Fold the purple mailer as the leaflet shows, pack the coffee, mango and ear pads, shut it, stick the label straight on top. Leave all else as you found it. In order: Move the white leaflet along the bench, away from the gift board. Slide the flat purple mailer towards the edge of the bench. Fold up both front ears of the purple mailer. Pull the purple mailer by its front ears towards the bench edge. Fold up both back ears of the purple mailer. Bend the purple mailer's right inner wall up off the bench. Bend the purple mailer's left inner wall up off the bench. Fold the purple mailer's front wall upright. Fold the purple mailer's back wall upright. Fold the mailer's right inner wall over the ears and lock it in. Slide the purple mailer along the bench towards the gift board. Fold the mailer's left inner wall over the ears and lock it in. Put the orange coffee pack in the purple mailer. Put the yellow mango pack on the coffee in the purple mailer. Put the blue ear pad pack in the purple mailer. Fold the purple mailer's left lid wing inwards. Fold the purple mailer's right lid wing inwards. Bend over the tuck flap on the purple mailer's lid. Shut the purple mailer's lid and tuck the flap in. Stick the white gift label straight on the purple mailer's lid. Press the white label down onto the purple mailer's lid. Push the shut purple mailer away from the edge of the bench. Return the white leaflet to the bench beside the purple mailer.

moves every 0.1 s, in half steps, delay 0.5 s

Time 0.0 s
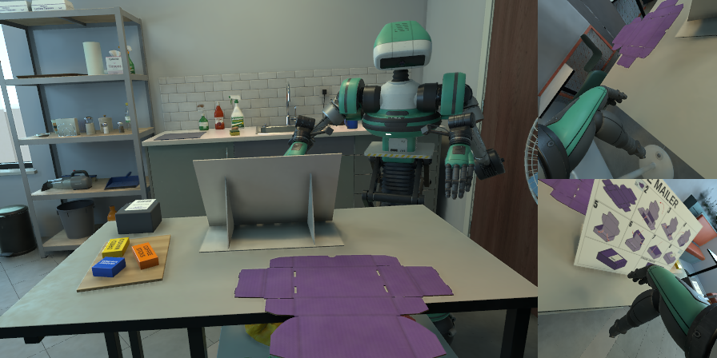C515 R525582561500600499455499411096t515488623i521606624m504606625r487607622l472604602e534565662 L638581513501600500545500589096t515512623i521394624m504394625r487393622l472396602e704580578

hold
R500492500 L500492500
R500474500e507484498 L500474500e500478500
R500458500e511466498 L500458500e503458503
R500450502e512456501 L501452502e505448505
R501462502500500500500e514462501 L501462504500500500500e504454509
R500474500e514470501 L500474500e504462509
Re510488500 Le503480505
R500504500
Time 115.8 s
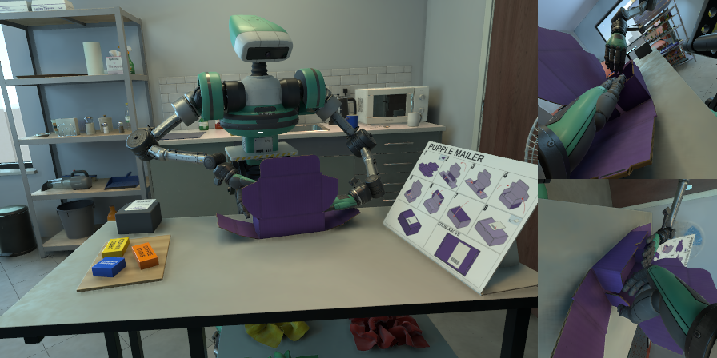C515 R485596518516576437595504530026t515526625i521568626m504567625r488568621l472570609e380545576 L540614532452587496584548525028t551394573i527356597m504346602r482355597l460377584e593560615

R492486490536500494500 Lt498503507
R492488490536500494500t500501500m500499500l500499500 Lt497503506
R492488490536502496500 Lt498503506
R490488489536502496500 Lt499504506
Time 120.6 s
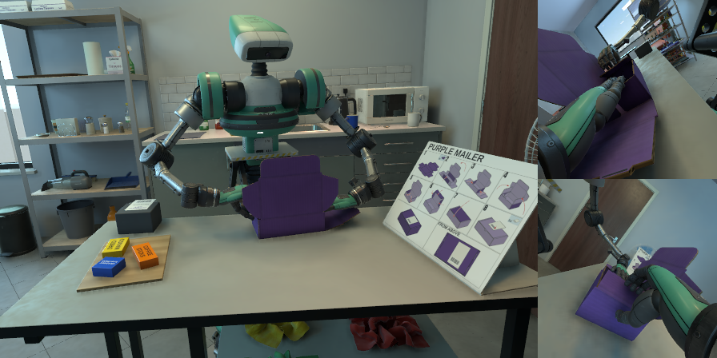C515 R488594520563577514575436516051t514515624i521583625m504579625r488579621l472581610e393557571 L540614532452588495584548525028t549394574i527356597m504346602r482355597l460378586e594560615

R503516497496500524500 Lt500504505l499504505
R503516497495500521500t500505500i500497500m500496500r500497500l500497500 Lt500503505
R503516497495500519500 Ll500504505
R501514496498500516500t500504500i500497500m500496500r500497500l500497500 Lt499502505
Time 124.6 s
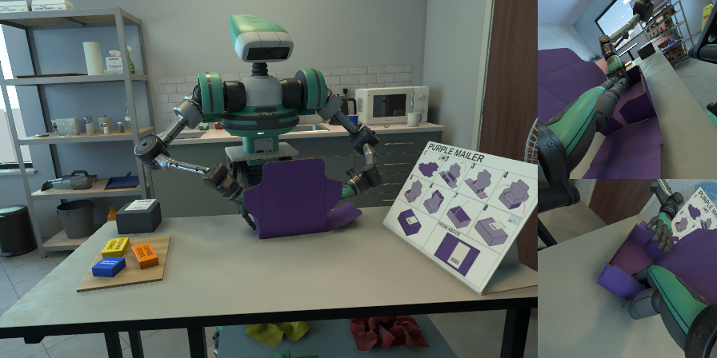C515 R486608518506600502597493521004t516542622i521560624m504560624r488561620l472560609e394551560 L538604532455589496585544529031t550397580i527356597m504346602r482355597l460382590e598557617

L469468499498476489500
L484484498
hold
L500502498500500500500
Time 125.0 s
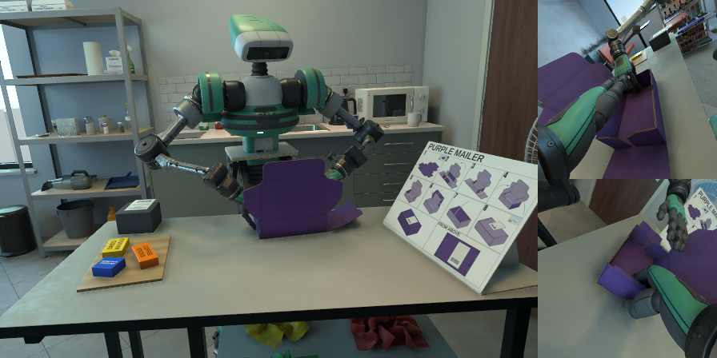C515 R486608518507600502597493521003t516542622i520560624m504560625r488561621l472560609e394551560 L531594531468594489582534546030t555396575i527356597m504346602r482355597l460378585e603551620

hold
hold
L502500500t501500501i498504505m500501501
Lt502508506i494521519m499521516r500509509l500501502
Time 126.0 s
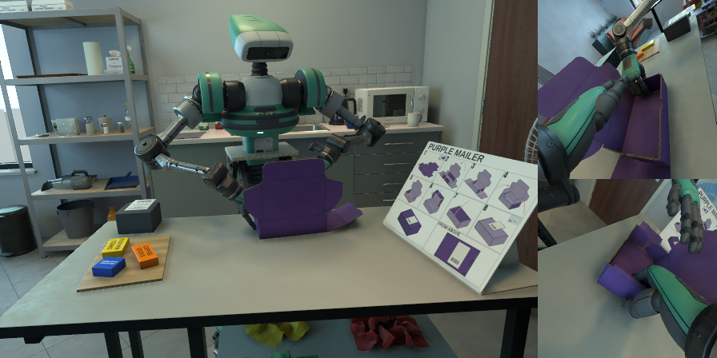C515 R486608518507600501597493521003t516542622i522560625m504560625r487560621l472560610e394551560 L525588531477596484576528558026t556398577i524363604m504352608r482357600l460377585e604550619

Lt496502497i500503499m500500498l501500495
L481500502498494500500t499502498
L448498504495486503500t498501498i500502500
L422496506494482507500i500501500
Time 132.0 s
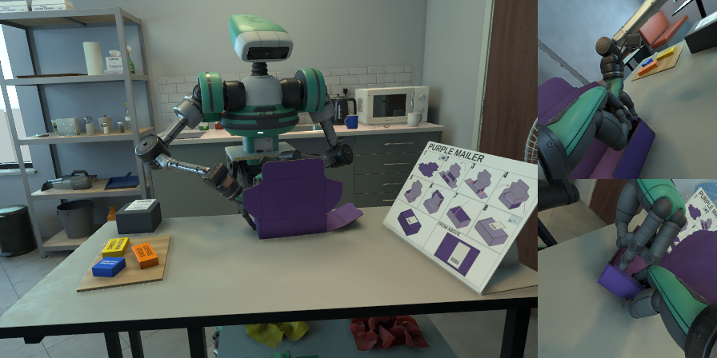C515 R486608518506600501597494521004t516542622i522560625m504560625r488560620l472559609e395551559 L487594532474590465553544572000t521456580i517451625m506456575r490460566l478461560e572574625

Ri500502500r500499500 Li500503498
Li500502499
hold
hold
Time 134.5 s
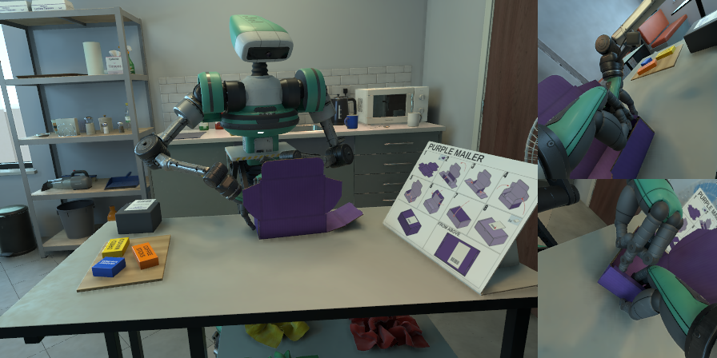C515 R486607519506600501598493521010t516538623i522563625m504563625r488562621l473563609e394551560 L488594532474590466553543573000t521455580i517449625m506456575r490460566l478461560e572574625

Rt501515494i500493498m500496498l500501500 L532490497503514495500
R494500499t503528486i500486495m501493496r500496498 L526490496505516495500
R486500497500498500500t504535481i499482494m501490495r501495498 L526490496505518495500
R474500498500496500500t503531483i499484494m501489495r501494498 L528490496505520495500
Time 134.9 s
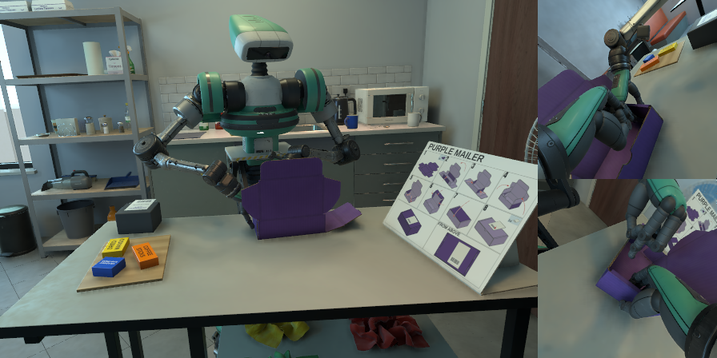C515 R486606519506600501597493521010t515536625i521564625m504559626r488558622l473558610e393550560 L497590533476592468555540573000t521456580i517452625m506456575r490460566l478461560e580571625

R462500497500492500500i499483493r501495498l500499499 L530490497505520495500
R456498496500492498500i500482493m501489495 L530488497505520495500
R454500495502492500500l500499499 L530488497508520494500
R454500495502492500500m500489495r500497499 L528488496508520494500
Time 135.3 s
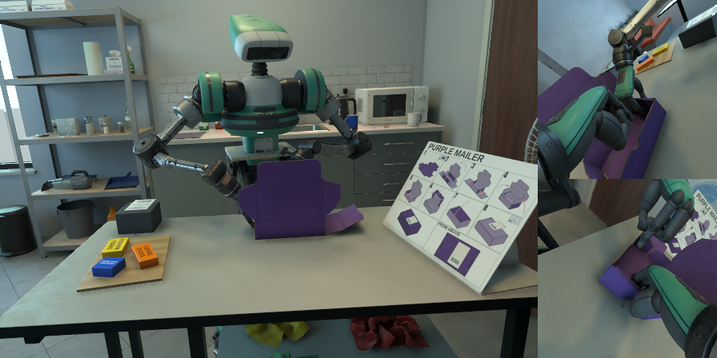C515 R485606519507600501597493522004t516541623i521561624m504558625r487556621l473557610e393550560 L504588533475593473564536568000t521455580i517452625m506456575r490460566l478461560e591563621

R454498493500492500500 L528488496505520495500
R454500495500492500500 L530490497505520495500
R458500496500492500500 L528490496505520495500
R470500497500494500500t500530484m501490495r500499500 L519492498505514497500
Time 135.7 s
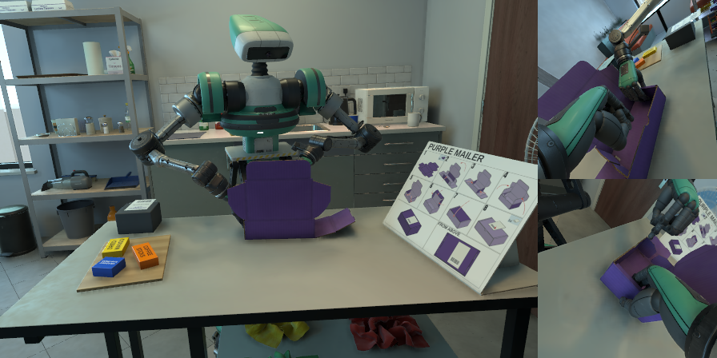C515 R477606518507600502596493527003t517542623i520561625m505557625r488554621l473556609e390547561 L511585532476595480575531559000t521455580i517452625m506456575r490460566l478461560e599555615

R486502499
hold
R500500500500500502500
hold
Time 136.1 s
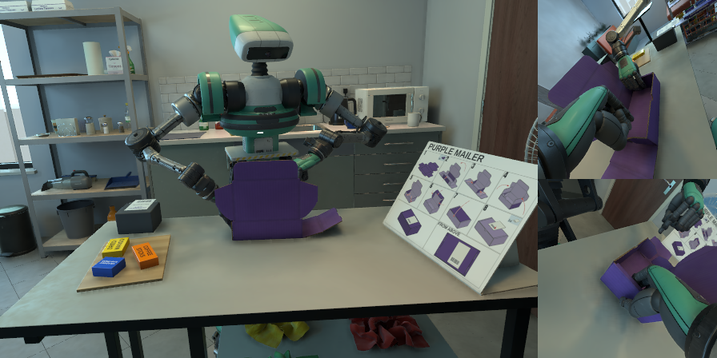C515 R467606516507600502594493532003t518542623i520561625m503557625r488553621l473556608e386543563 L517583532477597488584526548000t521455580i517452625m506456575r490460566l478461560e603549611

hold
hold
hold
R501498504t499529484i500481492r500500499
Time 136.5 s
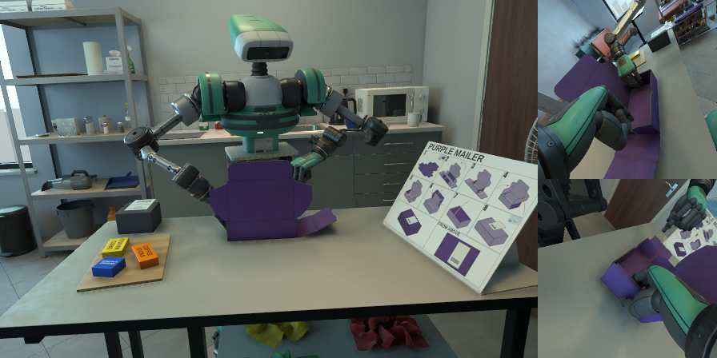C515 R464606516507600503594493534003t517541623i520561625m504557625r487553621l473556608e384542564 L519582532478597490586524544000t521455580i517452625m506456575r490460566l478461560e603547610

hold
Rr500499499
Rt499529484r501496499
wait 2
Lt500500502i500497501
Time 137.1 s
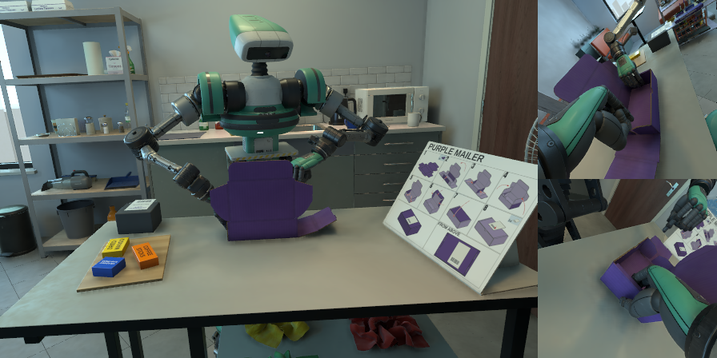C515 R464606517506600502594493534003t517541623i521561625m504557625r487554621l473556608e384542564 L519582532478597490586524545000t521455580i517452625m506456575r490460566l478461560e603547610

Lt499502518i499483504m500500511r500501505l500501501
Lt497519538i500465504m499491531r499499524l501503514
Lt495542540i502457501m498462546r498473550l499490538
Rt498529484r500497499 Lt496552523i504463497m498441536r497446549l494457545
Lt498536505i504476495m499449516r498438526l493437526
Lt499518497l497451504
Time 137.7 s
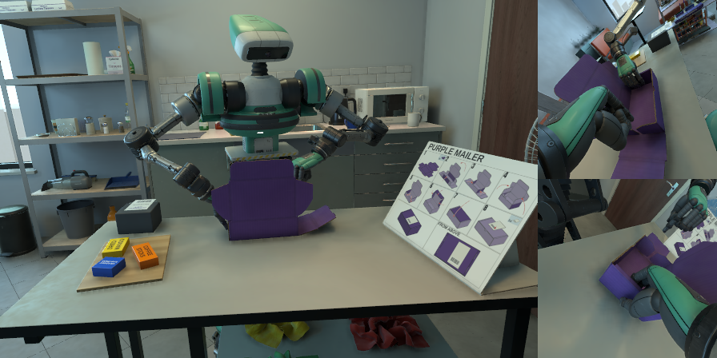C515 R464606517506600502594493534003t517541623i522561625m504557625r488554621l473556608e384542564 L519582532478597490586524545000t521455581i517451625m506456575r490460566l478461560e603547610

Li501493498r500482497
Ll500490495
hold
hold
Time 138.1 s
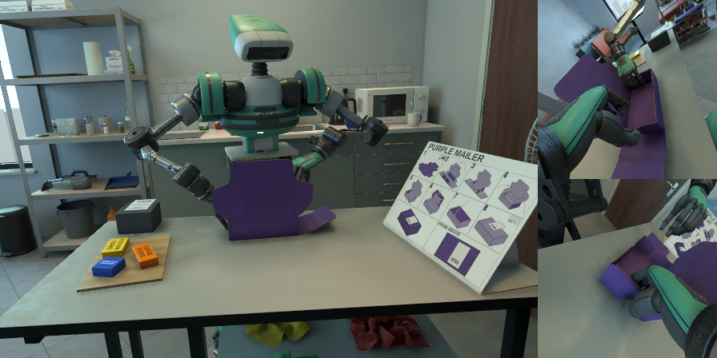C515 R464606517506600502594493534003t517541623i522561625m504557625r488554621l473556608e384542564 L519582532478597491586524545065t516494626i519407628m504421624r488435618l476449601e603547610

hold
Rt497529485r501498499
hold
hold
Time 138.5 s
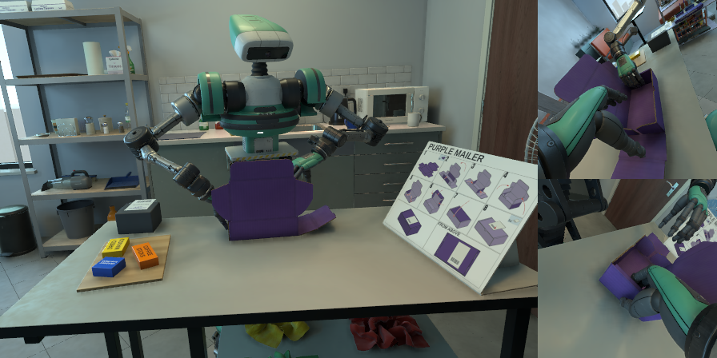C515 R464606517506600502594493534003t517541623i522561625m504557625r487554621l473556608e384542564 L519582532478597490586524545096t515512623i521396625m504394625r487394621l473399604e603547610

Ri498481492r500496498
hold
R497498497 L498498500t500497501i500503501m500503500r500504500l500502501
R491498486 L496498499
R485498476 L492500500t500494501i500503501m500504500r500504500l500502501
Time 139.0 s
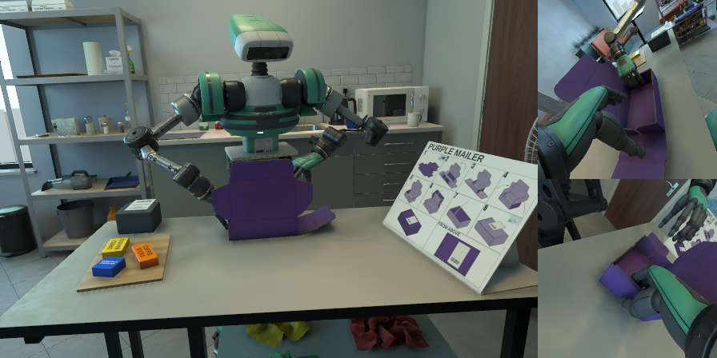C515 R464606517506600502594493534003t517541623i522561625m504557625r488554621l473556608e384542564 L519582532478597490586524545096t515512623i521394624m504394625r487393621l472396602e603547610

R484500472 L490500500t500496501i500504501m500501500r500504500l500502501
R482500471 L490500498t500488502i500505501m500503500r500505500l500502501
R484498473 L492500498t500496500i500503500m500504500l500503502
R487498478 L492500500t500497499i500503499m500505500r500504500
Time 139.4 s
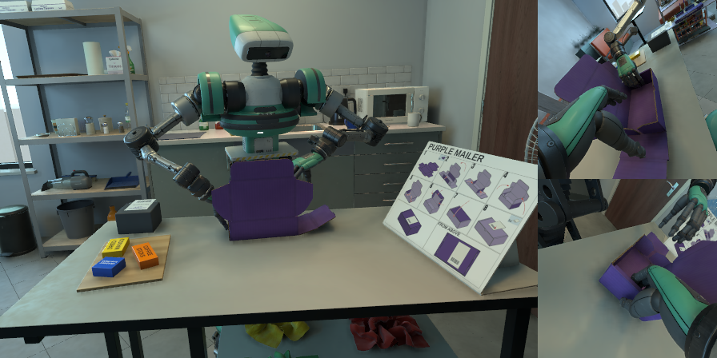C515 R464606516506600502594493534003t516541623i521560624m504557625r487554621l473556608e384542564 L519582532478597490586524545096t515511623i521395624m504395625r487395621l472397603e603548610

R493498488 L496498501t500501499i500502499m500505500
Lt500499500i501500500m500501500
R500500500 Lt499500500i500502500m500502500
Lm500502500
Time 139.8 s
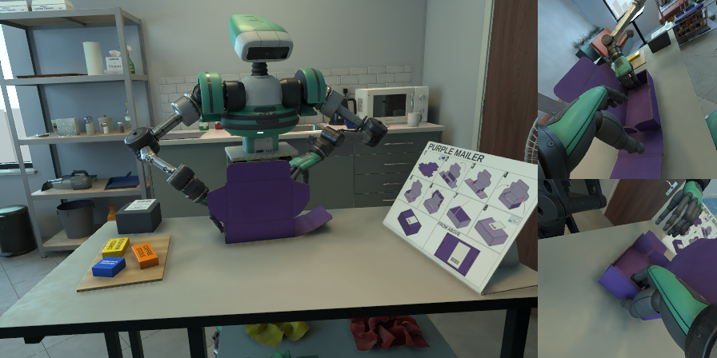C515 R461606511506600503594493534003t516540623i521560624m504557625r487555621l473556608e386543562 L517582531478597491586524545089t515504625i521401626m504398625r487401621l473402606e602548609

L500500500
hold
Rt496524488i499485493m501492496 L504500499498500501500t500499500r500504500l500502501
Rt495516493i499489496m501495498r501497499l500501501 L514498493497500503500t501494500i500503500m500502500
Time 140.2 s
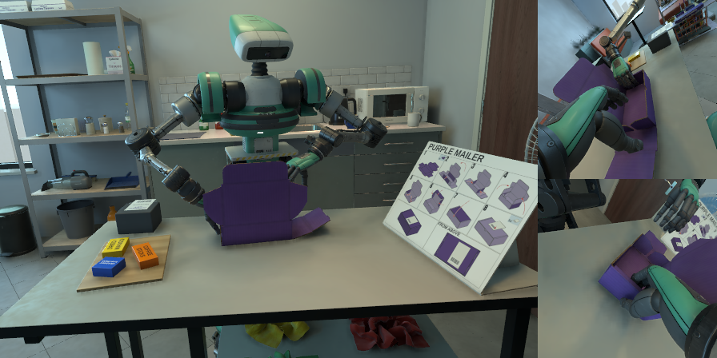C515 R459606508506600502594493534003t516540623i521560624m504557625r487555621l473556608e387543561 L516582531478597490586524545082t515500624i521404626m504404625r487404621l473404607e602549608

Rt496509497i500494498m501497499r501498499l500501500 L521494489496498507500t500499500i500501500m500501500r500502500l500498499
Rt500502500i500499500m500499500r500499500l500499500 L524494485496496507500t500498500i500501500r500503500l500502501
R500498500t501500500i501501500m499501500r500501500l500500499 L526496486494498507500t500489500i500506500m500504500r500505500l500506502
R500496500t500499499i500502500m499502499r500502500l500502500 L526496486494498507500t500499500i500501500m500501500r500502500l500502501
R500494500t500501499i500500499m500500499r500501500l500501500 L524496487496498507500t500496500i500505500m500505500r500505500l500504501
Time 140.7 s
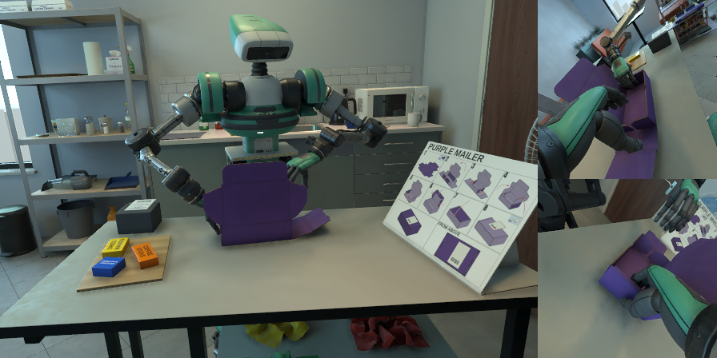C515 R459606508506600502594493534003t515540623i521560624m504557625r487555621l473556608e387543561 L516582531477597490586525544079t515500624i521406625m504406625r487407621l472405607e602549608

R502496500500502502500t499501500i500501500m500501500r500501500l500501500 L524494485496498507500t500498500i500505500m500505500r500505500l500505500
R504498501499504504500t499495500i500505500m500505500r500506500l500506500 L526496486494498507500m500509500r500506500l500506500
R504500501499504506500t499487500i500511501m500508500r500511500l500509501 L526496486494496507500t500496500i500505500m500505500r500505500l500504500
R504500501499504506500t499491500i500506501m500504500r500507500l499507501 L528498488494496507500t500496500i500505500m500505500r500505500l500505500
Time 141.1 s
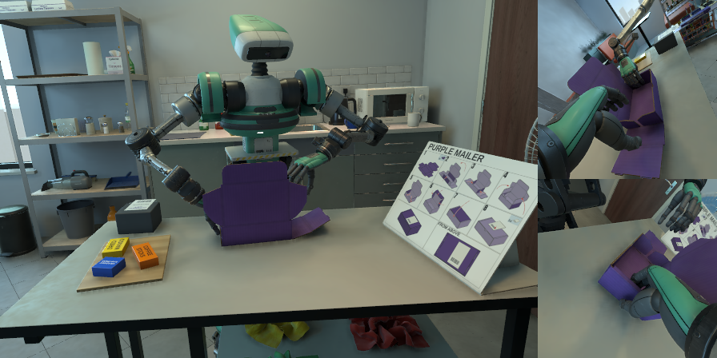C515 R459606508506600502594493534007t516538624i521561625m504558626r488556622l473556608e387543561 L522581528472595486584531545067t515492625i521411625m504409625r487411621l473410609e604548611

R506498501499504504500t500491500i500508500m500507500r500508500l499509500 L532508493496498507500t500496500i500505500m500505500r500504500
R504500501499504504500i500504500 L538518497497498505500t500496500i500505500m500505500r500505500l500505500
R504500501499506506500t500494500i500505500m501507500r500507500l500508500 L543522500497498505500t500496500i500505500m500505500
R504500501499506506500i500503500 L547528503497498505500t500496500i500505500m500505500r500504500l500505500
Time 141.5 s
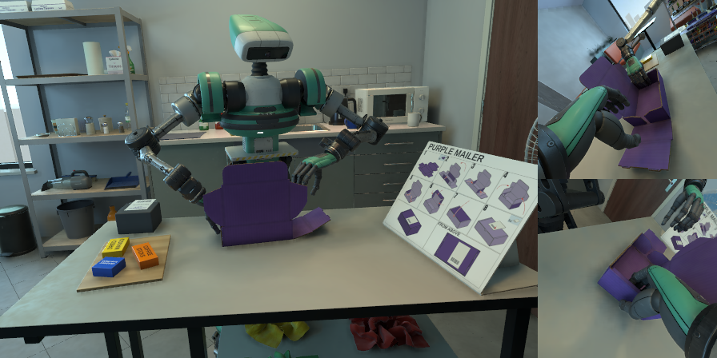C515 R459605508504600502594495533014t515535624i521565624m503562625r488560621l473561608e386543561 L527580524467593482581537545059t515490625i521416625m504416625r487417621l473416609e605547614

R504500501499504504500t500495500i500504500m500505500r500505500l500505500 L547530503497498505500t500496500i500505500m500505500r500504500
R504500501499504504500t500495500i500504500m500504500r500505500l500505500 L547530503497498505500t500496500i500505500m500505500r500504500l500505500
R506500501499504506500t500495500m500504500r500505500l500505500 L547528503t500496500i500505500m500505500r500504500
R506500501499504506500t500495500i500502500m500504500r500504500l500504500 L547530503499498504500t500495500i500505500m500505500r500504500l500505500e501502515
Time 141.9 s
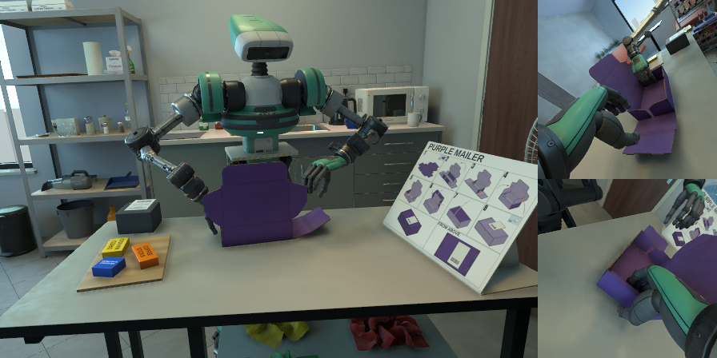C515 R460605508501600501596499530033t515524624i521574625m503570625r488570622l472572609e386542561 L534582523463590478578543545048t515485625i521422625m504422625r487423621l473421609e605547617

R504500499497504503500t500495500i500502500m500504500r500504500l500504500 L547530503497498505500t500495500i500504500m500505500r500504500e499504512
R504500499497504503500t500496500i500502500m500504500r500504500l500504500 L538524503497498505500t500495500m500503500r500503500
R504500501499504506500t500495500i500503500m500504500r500504500l500504500 L520512503t500495499i500503500
R504500501499504506500m500503500r500503500l500503500 Lt501489497i500506498m500503499
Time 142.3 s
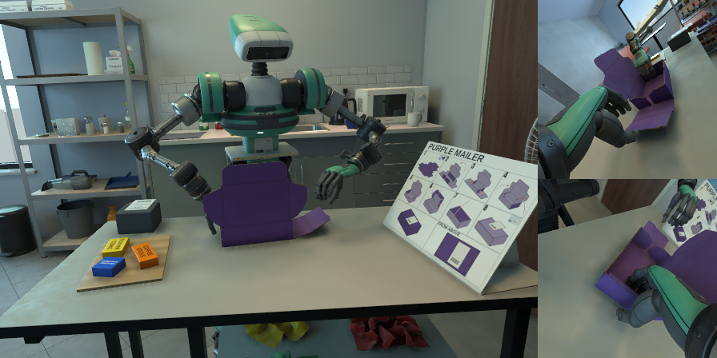C515 R461605508497600500597503526044t515518624i521579625m504576625r488577622l472579609e386542561 L544588524460588475576547545037t515481625i521429625m504428625r488428621l472427609e605548623

R504500501499504504500t500495500i500504500m500505500r500505500l500503500 Lt500499500i501500500m500501500
R504500501499504504500t500497500m500503500r500503500 Lm500499500
R504500501499504504500t501495500i500505500m500505500r500505500l500504500 Li500497501
R504500501499506506500t501498500i500503500m500503500r500502500
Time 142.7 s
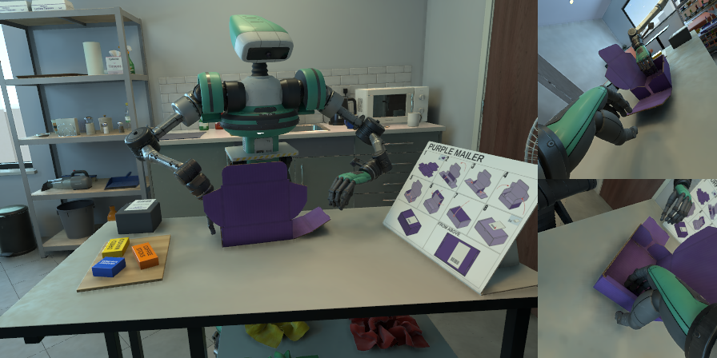C515 R462605508493600499597507523053t515513624i521581625m504581625r488582622l472584609e386542560 L553594524457586473573551545026t515475625i521433625m504433625r488432621l472431609e605549626

R504500501t500495500i500505500m500505500r500505500l500504499
R504506501499502504500l500503499
R502518500500502502500
R500524500 L500500500
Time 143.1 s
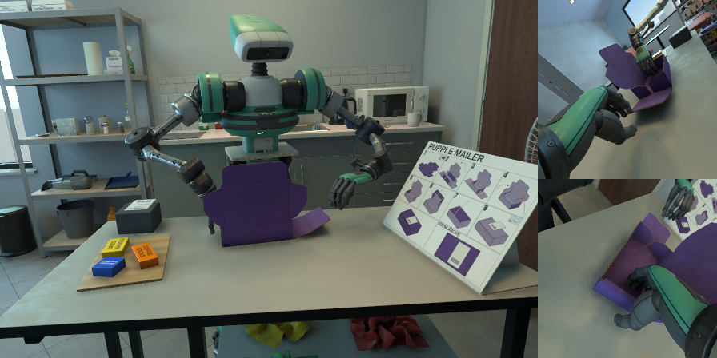C515 R463606508490599498597510520063t514508624i521585625m504586625r487586622l472588609e387542560 L553594524457586473573550545023t515472624i521434625m504434625r488433621l472431609e605549626

hold
Rm499503501
Ri499502500
Ri499503500
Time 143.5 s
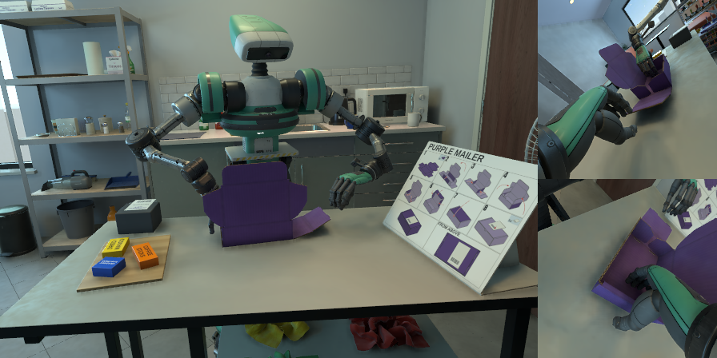C515 R463606508487599498598513517073t515503624i521591625m504590625r487591622l472593608e387543560 L553594524457586473573550545024t515473624i521434625m504433625r488433621l472431609e605549626

Rm500504501
Ri499504501
Rm500505502
hold
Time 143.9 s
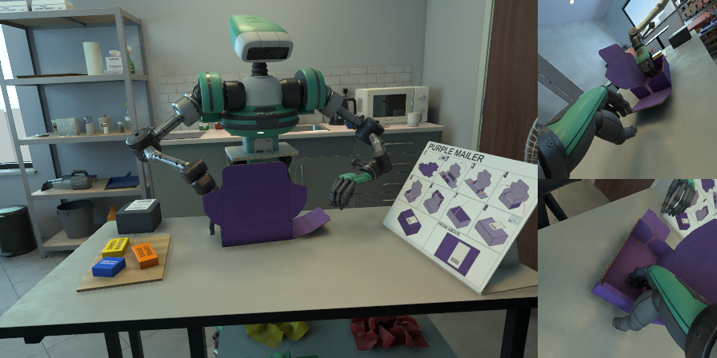C515 R464607508489599498598511517072t515502624i522589625m504589625r487592622l472593608e388543560 L553594524457586473574550545024t515473624i521434625m504433625r488433621l472431609e605549626

Ri499505500m499505501 L501502494
Rm499506501
hold
Ri498506499
Rm499506501
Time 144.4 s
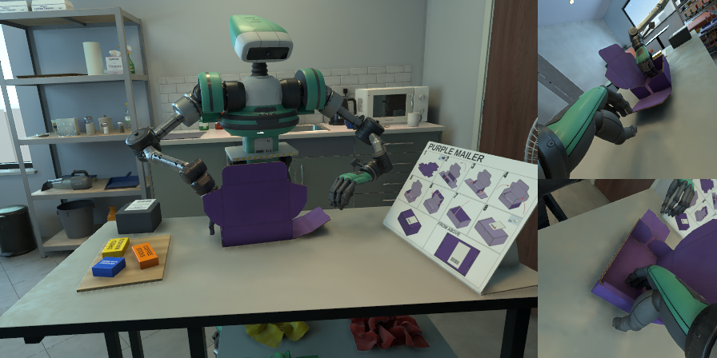C515 R464607508490599498598510517073t515502624i521590626m504590625r487592622l472593608e388543560 L553594524457586473574550545024t515473624i521434625m504433625r488433621l472431609e605549626

Rm499507500 L499502498m500501500r500501500l500501500
Ri499506498 L499526498497500505500
L494556499493500513500t500499500i500501500l500501500
Rm500506501 L482560496492502515500
Ri500501500 L471542493493508513500
L454522487496518509500
Rm500507502 L441510482496526507500
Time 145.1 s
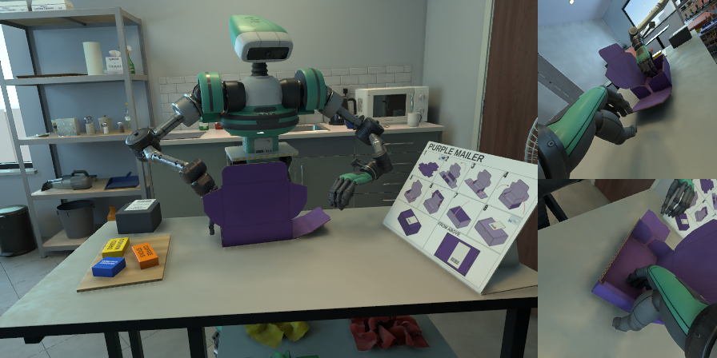C515 R464607508490599498598510517074t515502624i520591626m504590625r487592622l472593608e387543560 L553594524457586473574550545024t515473624i521434625m504433625r488433621l472431609e604550625

Ri500500501 L433506480498532508500
L430508481499534506500i500497500m500497502e466510426
L434508484501532504500m500497502
Ri501500500 L453482481498524508500t500501500i500498500m500497501r500499500l500499500
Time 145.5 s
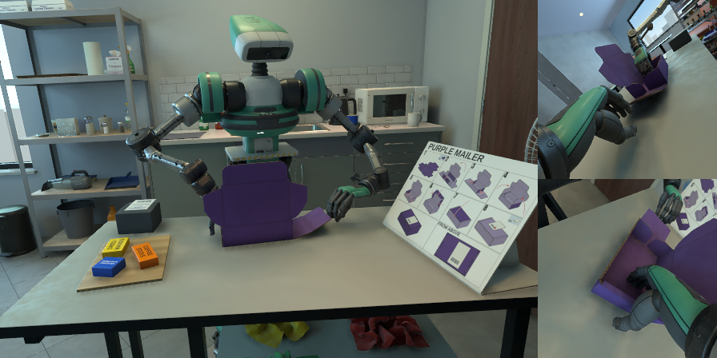C515 R464607508490599498598511517075t515502624i520594624m504591624r487592622l472593608e388543560 L549604524448580470569560540022t515472624i521435625m504434625r488434621l472432609e597558624

Rm499508502 L464474489498516510500
L467470492499510512500t500502500i500499500m500496501r500498500l500498500
Ri500499501 L467470492499504512500t500503500i500498500m500494501r500497500l500497500
Ri500499501m498509502 L467472490499500512500t500502500m500495500r500499500l500499500
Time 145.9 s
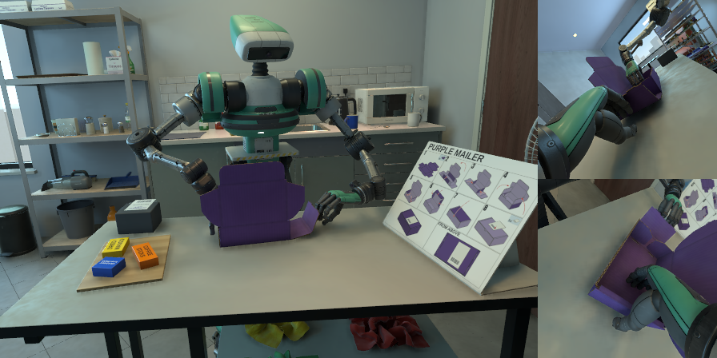C515 R464607508489599497598511517074t515502624i520593625m504590625r487592622l472593608e388543560 L537605521437575480572566523022t515472624i521435625m504435625r488434621l472432609e590563611

Ri500499500 L465478492497500512500t500504500i500496500m501492500r500496500l500496500
L463482491498500510500t500502500i500498500m501495500r500499500l500498500
Ri501498499m498510501 L459488490499500506500t500505500i500493500m500492500r500495500l500495500
L459494490t500502500i500496500m500495500r500498500l500498500
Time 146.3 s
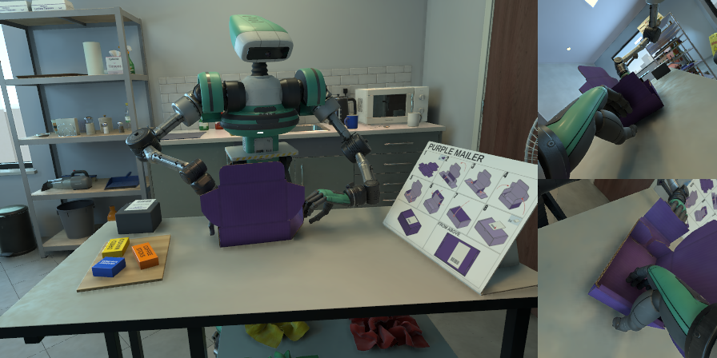C515 R464607508490599497598511517075t515502624i521593625m505590625r487592622l472593608e387543560 L527600518430570487569572512025t515473624i521433625m504434625r488432621l472431609e585563603

L463496491501500496500t500506500i500491500m500492500r500494500l500494500
Ri500501500 L469494493502500492500t500503500i500495500m500496500r500498500l500498500e504494493
L475498494504500484500t500506500i500490500m499493500r500494500l500494500
Rm498511501 L481502493506498475500t500503500i500494500m499496500r500497500l500497500
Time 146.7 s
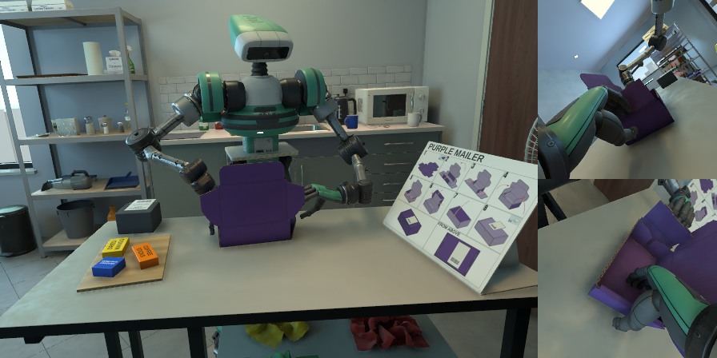C515 R464607508490599497598511517074t515502624i521592626m504590625r487592622l472593608e387543560 L520595517424564486563577511033t515477624i521430625m505427625r488429621l472427609e581565602

L483504494505498470500t500506500i500495500m499493500r500494500l501495500
L485506494505500468500t500503500i500501501m500497501r500498500l501498500
L487512495505500468500i500503501
L491516496505500468500t500498500i500502500m500498501r500502500l500501500
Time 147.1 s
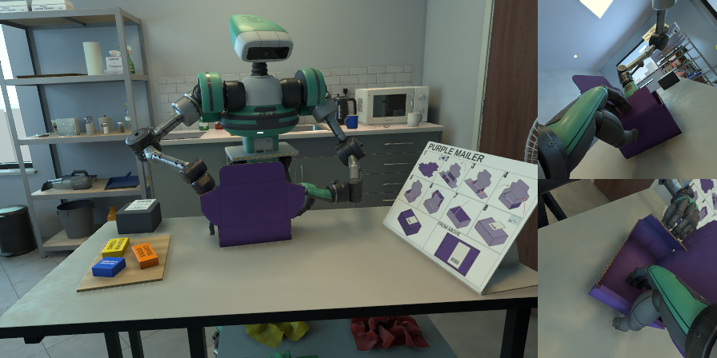C515 R464607508490599497598511517074t515502624i521591625m504591625r487592622l472593608e387543560 L512593515425565487564576511045t515481624i521423625m505420625r487424621l472422609e579565600

Ri499499501m498511502 L495516497505500470500i500504500m500504500l500502500
L497516497504500474500t500497500i500505500m500505500r500503500l500503500
L497514497506500477500t500497500i501500500m500505500r500503500l500503500
Rm499512501 L499514498506500477500t500496500i500499500m500505500r500504500l500504500
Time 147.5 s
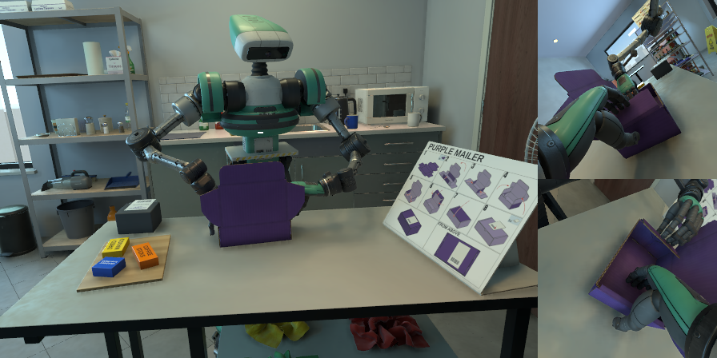C515 R464607508490599497598511517074t515502624i521592625m504591625r487592622l472593608e387543560 L508594515440579489578561514057t515487624i521417625m504414625r487419621l473417609e583561597

L499512498503500478500m500506500
L500512498503500480500t501495499i500505499m500502499
L500512498504500482500t501495499
L502512499503500486500t500494499i500506499m500501499r500501500l500501500
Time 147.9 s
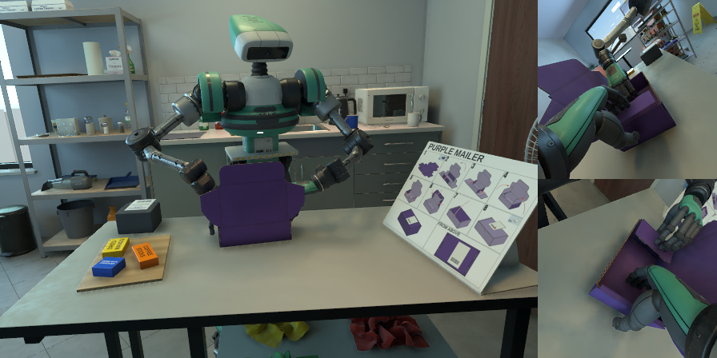C515 R464607508490599497598511517074t515502624i521592626m504591625r487592622l472593608e387543560 L507597515458591492589542516052t515485624i521420626m504417626r487421621l473419609e585557593

L503512497503500486500t500496500i500504500m500502500l500503500
L502514499503500486500i500504500m500502500e501486486
L502512499503500486500t500498500i500503500m500503500l500503500
Ri500499499 L505512497502500484500t500497499i500503500m500503500l500502500
